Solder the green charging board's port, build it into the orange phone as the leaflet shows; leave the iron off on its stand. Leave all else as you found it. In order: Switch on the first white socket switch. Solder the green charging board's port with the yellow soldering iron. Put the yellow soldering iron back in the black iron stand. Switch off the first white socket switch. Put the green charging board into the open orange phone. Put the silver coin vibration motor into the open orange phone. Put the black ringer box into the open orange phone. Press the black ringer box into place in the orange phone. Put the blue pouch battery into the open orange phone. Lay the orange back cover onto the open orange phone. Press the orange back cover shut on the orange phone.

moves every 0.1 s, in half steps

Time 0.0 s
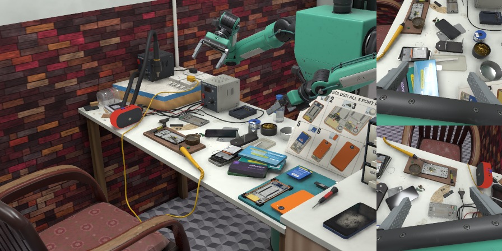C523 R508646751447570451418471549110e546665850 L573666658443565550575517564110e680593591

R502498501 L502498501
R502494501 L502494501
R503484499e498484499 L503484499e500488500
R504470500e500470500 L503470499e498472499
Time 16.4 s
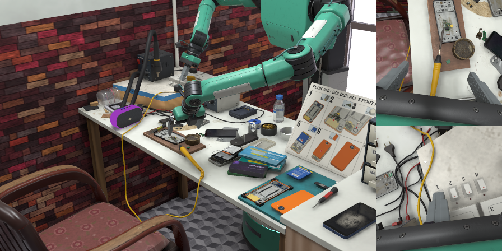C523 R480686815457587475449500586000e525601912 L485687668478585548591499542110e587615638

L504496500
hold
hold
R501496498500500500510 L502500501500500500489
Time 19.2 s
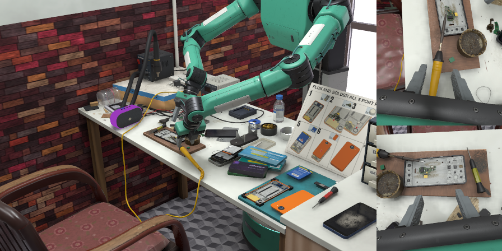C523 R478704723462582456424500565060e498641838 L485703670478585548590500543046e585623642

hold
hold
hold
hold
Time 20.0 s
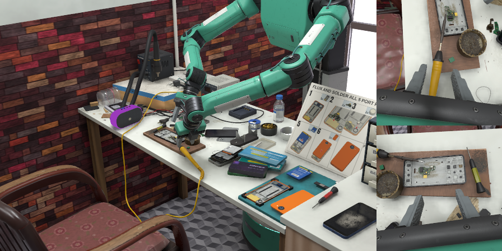C523 R478705724463582456424500565060e498641839 L485703670478585548590500543046e585623642

hold
hold
L501512498
L500528496
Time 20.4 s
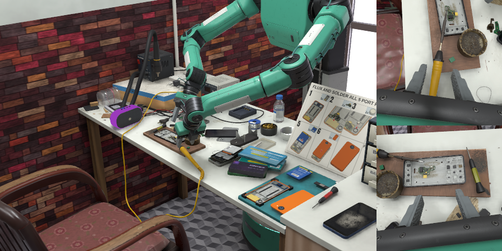C523 R478704724463582456424500565060e498641839 L485704669478585548590500543046e585623642

L500538496
L503538495
L502532497
L502524501
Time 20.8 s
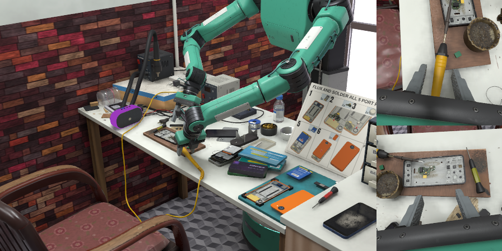C523 R478705724463582456424500565060e498641839 L485712668478585548590499543046e583628646

hold
L503500499499500502500
L503498499499500502460
L502498501500500500460
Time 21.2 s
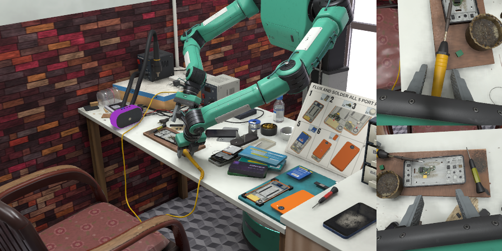C523 R478705724463582456424500565060e498641839 L485714668477585548591500543034e583629646

L502498501500500500466
hold
hold
hold
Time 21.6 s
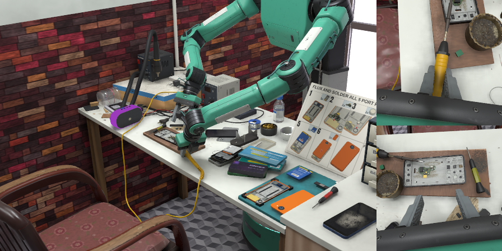C523 R478705724463582456424500565060e498641839 L485714668477585548591500542018e583629646

hold
hold
hold
hold
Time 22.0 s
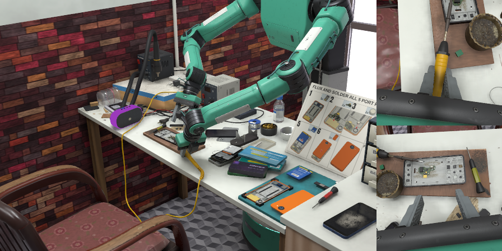C523 R478705724463582456424500565060e498641839 L485714668477585548591500542018e583629646

L501498503
hold
hold
L501484503493500496500
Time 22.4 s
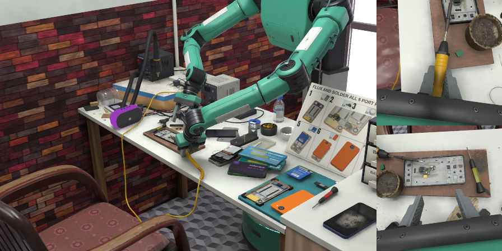C523 R478705724463582456424500565060e498641839 L485714668477585548591500542018e583629647

L501468503485500494500
L502448501477500491500
L504436500470500487500
L509432501467500485500
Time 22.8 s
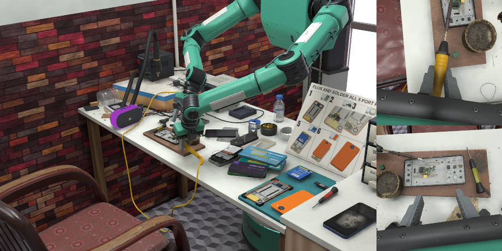C523 R478705724463582456424500565060e498641839 L485704668483593533590501543018e581618643

L517438503468500483500
L535446504472492484500
L555452505479482485500
L574460504480478486500
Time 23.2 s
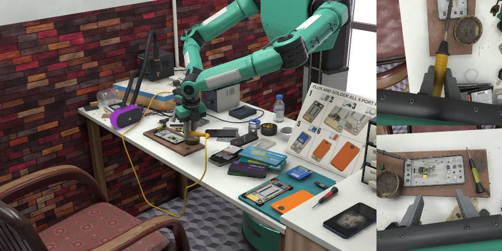C523 R478705724463582456424500565060e498641839 L492692669493599513587500549018e580604639

L585466506479478485500
L587468507479478485500e517454482
L578474506482478487500
L553492505489486491500
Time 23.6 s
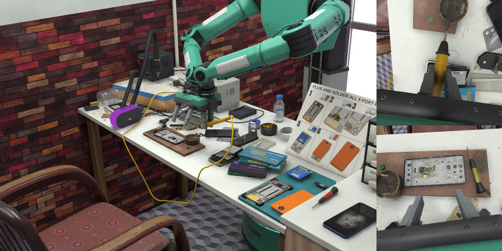C523 R478705724463582456424500565060e498641839 L510686670502600497578501563018e586594634

L526510504494494494500
L511510502
L503502502
L502498501500498500500
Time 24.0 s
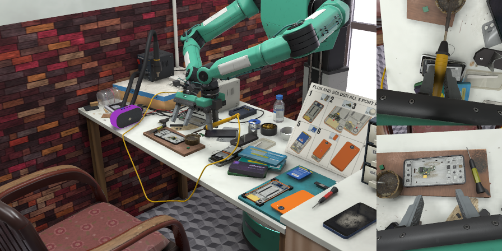C523 R478705724463582456424500565060e498641839 L513688670504600495576500565018e586595634

hold
hold
hold
hold
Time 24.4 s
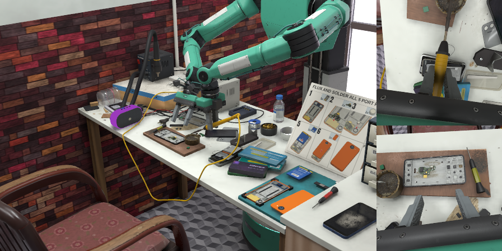C523 R478705724463582456424500565060e498641839 L513688670504600495575500566018e586595634

hold
hold
hold
hold
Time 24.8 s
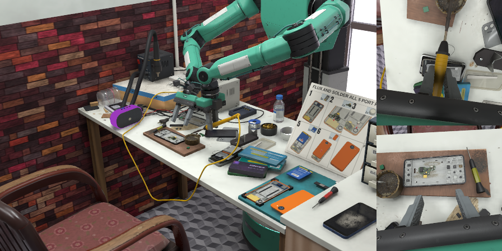C523 R478705724463582456424500565060e498641839 L513688670504600495575500566018e586595634

hold
hold
hold
hold
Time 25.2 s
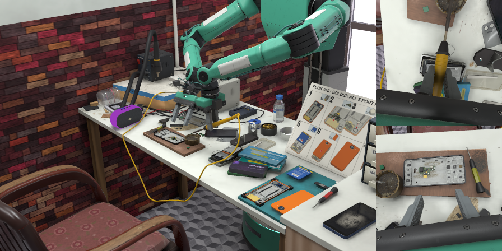C523 R478705724463582456424500565060e498641839 L513688670504600495575500566018e586595634

hold
hold
hold
hold
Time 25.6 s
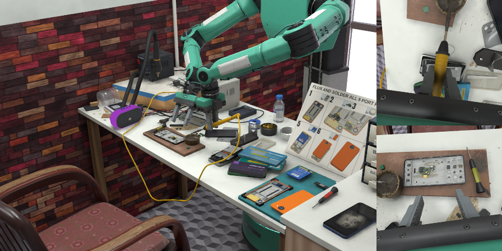C523 R478705724463582456424500565060e498641839 L513688670504600495575500566018e586595634

hold
hold
hold
hold
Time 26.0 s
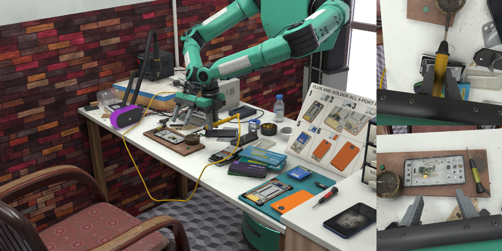C523 R478705724463582456424500565060e498641839 L513688670504600495575500566018e586595634

hold
hold
hold
hold
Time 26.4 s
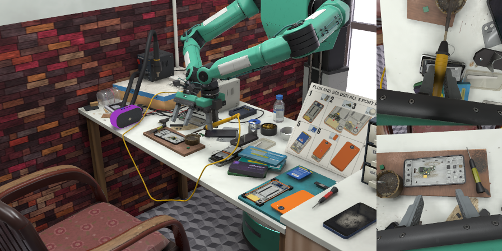C523 R478705724463582456424500565060e498641839 L513688670504600495575500566018e586595634

hold
hold
hold
hold
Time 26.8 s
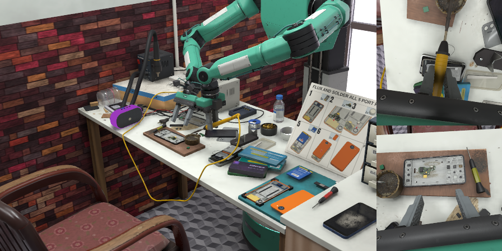C523 R478705724463582456424500565060e498641839 L513688670504600495575500566018e586595634

hold
hold
hold
hold
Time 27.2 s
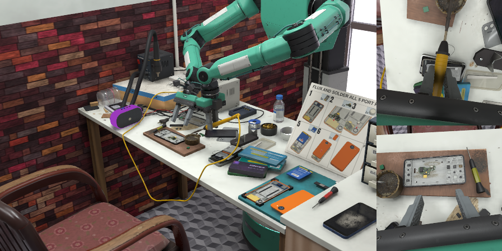C523 R478705724463582456424500565060e498641839 L513688670504600495575500566018e586595634

hold
hold
hold
hold
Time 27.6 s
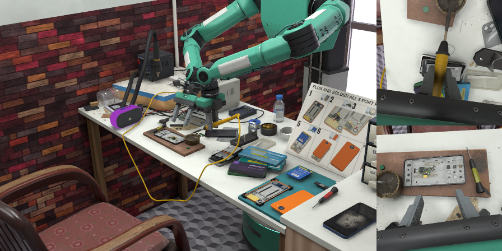C523 R478705724463582456424500565060e498641839 L513688670504600495575500566018e586595634

hold
hold
hold
hold
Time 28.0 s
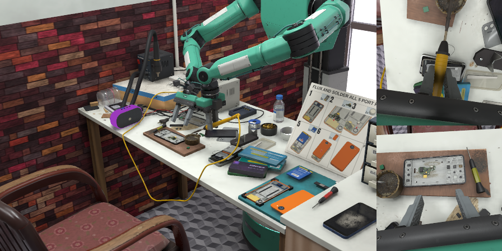C523 R478705724463582456424500565060e498641839 L513688670504600495575500566018e586595634

hold
hold
hold
hold
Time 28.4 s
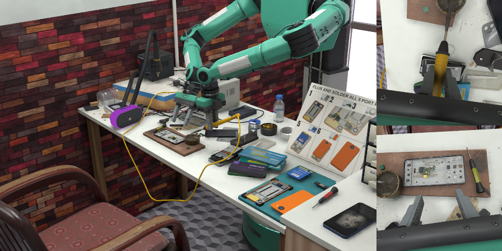C523 R478705724463582456424500565060e498641839 L513688670504600495575500566018e586595634

hold
hold
hold
hold
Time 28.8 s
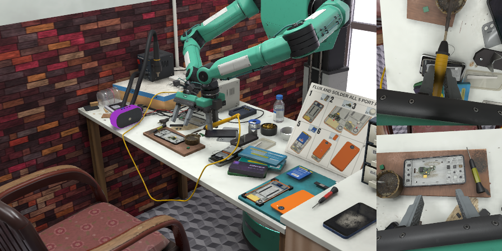C523 R478705724463582456424500565060e498641839 L513688670504600495575500566018e586595634

hold
hold
hold
hold
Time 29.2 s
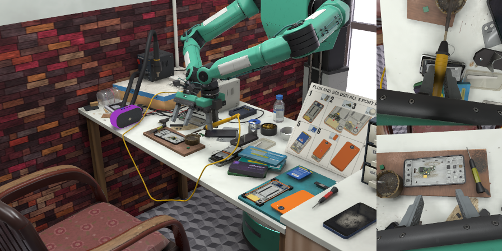C523 R478705724463582456424500565060e498641839 L513688670504600495575500566018e586595634

hold
hold
hold
hold
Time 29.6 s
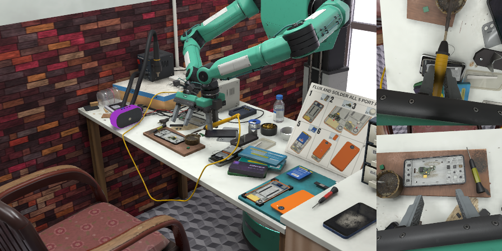C523 R478705724463582456424500565060e498641839 L513688670504600495575500566018e586595634

hold
hold
hold
hold
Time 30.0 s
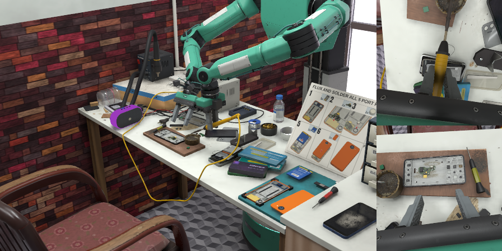C523 R478705724463582456424500565060e498641839 L513688670504600495575500566018e586595634

hold
hold
hold
hold
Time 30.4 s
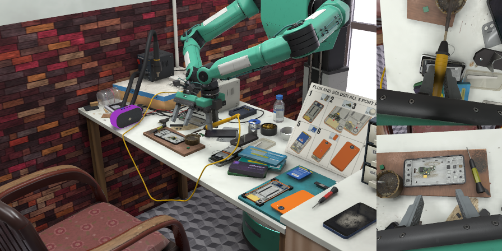C523 R478705724463582456424500565060e498641839 L513688670504600495575500566018e586595634

hold
hold
hold
hold
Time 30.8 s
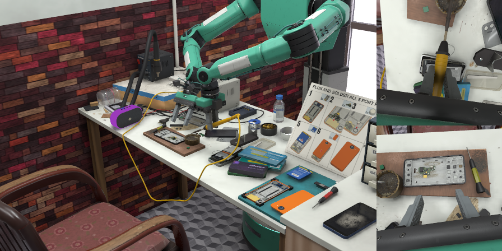C523 R478705724463582456424500565060e498641839 L513688670504600495575500566018e586595634

hold
hold
hold
hold
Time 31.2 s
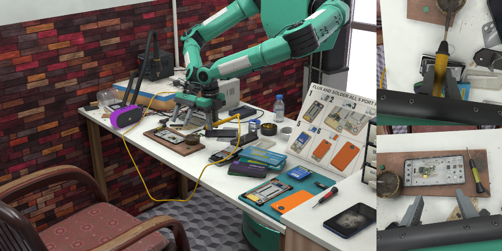C523 R478705724463582456424500565060e498641839 L513688670504600495575500566018e586595634

hold
hold
hold
hold
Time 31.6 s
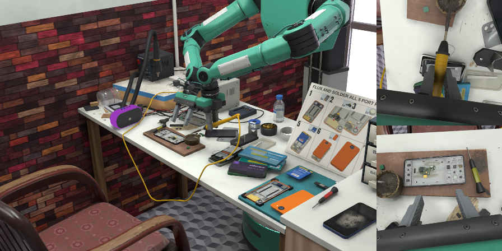C523 R478705724463582456424500565060e498641839 L513688670504600495575500566018e586595634

hold
hold
hold
hold
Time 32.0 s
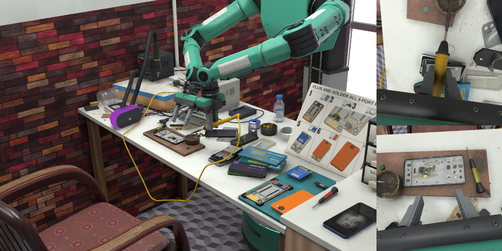C523 R478705724463582456424500565060e498641839 L513688670504600495575500566018e586595634

hold
hold
hold
hold
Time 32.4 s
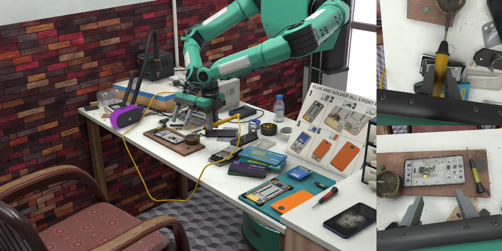C523 R478705724463582456424500565060e498641839 L513688670504600495575500566018e586595634

hold
hold
hold
hold
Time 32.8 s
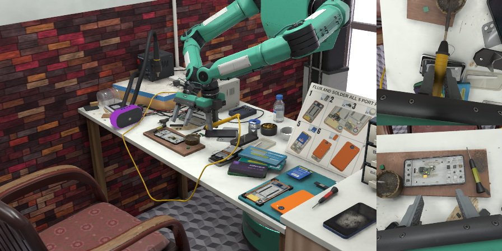C523 R478705724463582456424500565060e498641839 L513688670504600495575500566018e586595634

hold
hold
hold
hold
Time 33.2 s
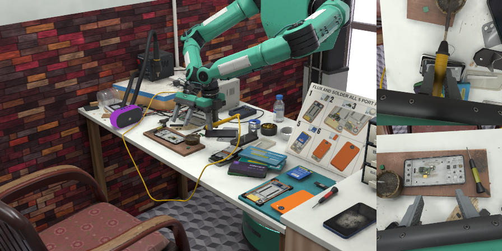C523 R478705724463582456424500565060e498641839 L513688670504600495575500566018e586595634

hold
hold
hold
hold
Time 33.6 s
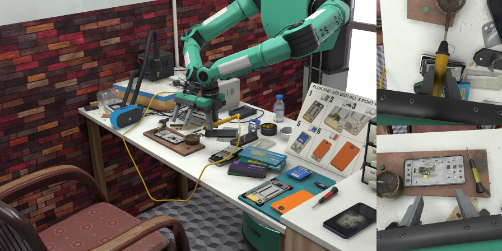C523 R478705724463582456424500565060e498641839 L513688670504600495575500566018e586595634

hold
hold
hold
hold
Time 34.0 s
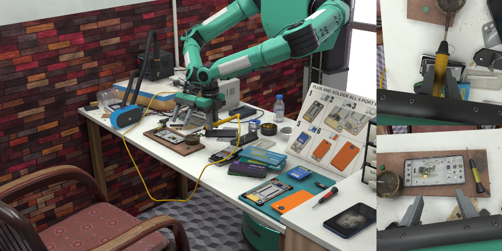C523 R478705724463582456424500565060e498641839 L513688670504600495575500566018e586595634

hold
hold
hold
hold
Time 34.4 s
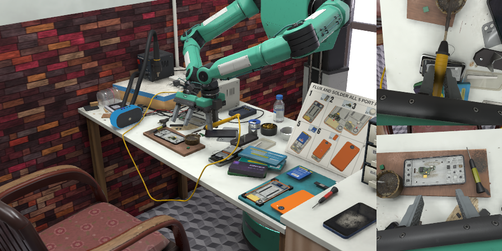C523 R478705724463582456424500565060e498641839 L513688670504600495575500566018e586595634

hold
hold
hold
hold
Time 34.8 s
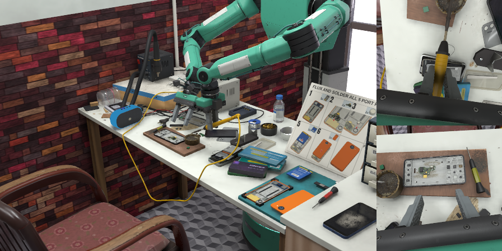C523 R478705724463582456424500565060e498641839 L513688670504600495575500566018e586595634

hold
hold
hold
hold
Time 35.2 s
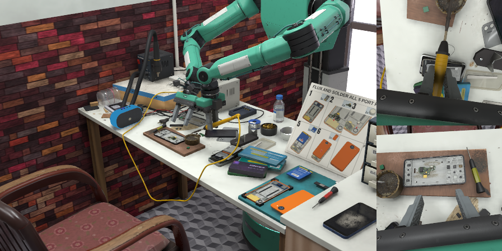C523 R478705724463582456424500565060e498641839 L513688670504600495575500566018e586595634

hold
hold
hold
hold
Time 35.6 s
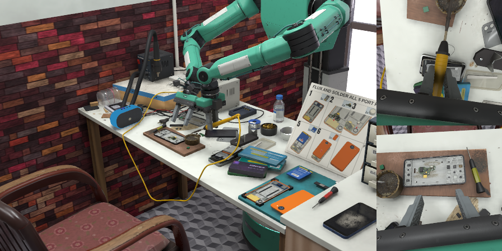C523 R478705724463582456424500565060e498641839 L513688670504600495575500566018e586595634

hold
hold
hold
hold
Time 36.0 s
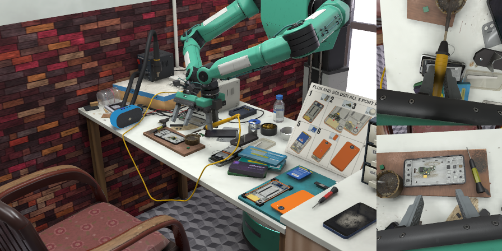C523 R478705724463582456424500565060e498641839 L513688670504600495575500566018e586595634

hold
hold
hold
hold
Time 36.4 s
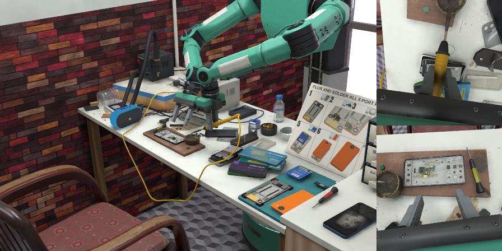C523 R478705724463582456424500565060e498641839 L513688670504600495575500566018e586595634

hold
hold
hold
hold
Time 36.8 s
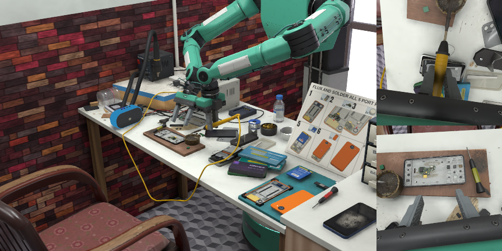C523 R478705724463582456424500565060e498641839 L513688670504600495575500566018e586595634

hold
hold
hold
hold
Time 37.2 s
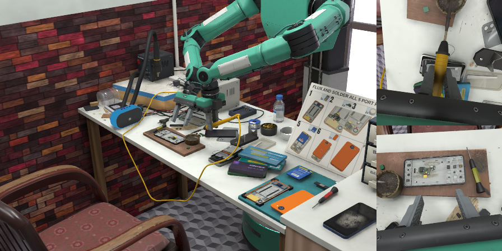C523 R478705724463582456424500565060e498641839 L513688670504600495575500566018e586595634

hold
hold
hold
hold
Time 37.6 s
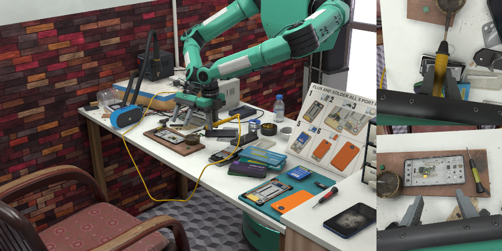C523 R478705724463582456424500565060e498641839 L513688670504600495575500566018e586595634

hold
hold
hold
hold
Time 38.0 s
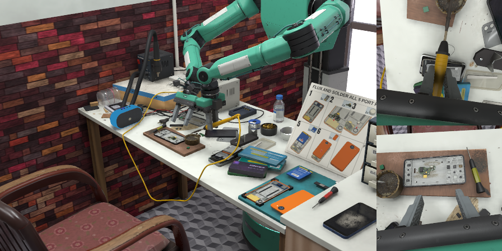C523 R478705724463582456424500565060e498641839 L513688670504600495575500566018e586595634

hold
hold
hold
hold
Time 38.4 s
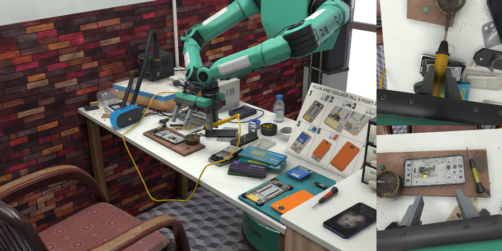C523 R478705724463582456424500565060e498641839 L513688670504600495575500566018e586595634

hold
hold
hold
hold
